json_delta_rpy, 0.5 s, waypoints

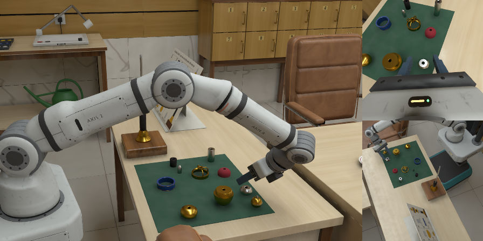R 661 -124 58, -19 68 -71, 97 26 -1, 55. Camera 20 -939 651, 42 83 -37, 89 -45 1

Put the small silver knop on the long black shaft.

{"arm": {"position": {"x": -0.2, "y": 0.6, "z": -18.1}, "rotation": {"roll": 0.0, "pitch": -0.2, "yaw": 0.0}}}
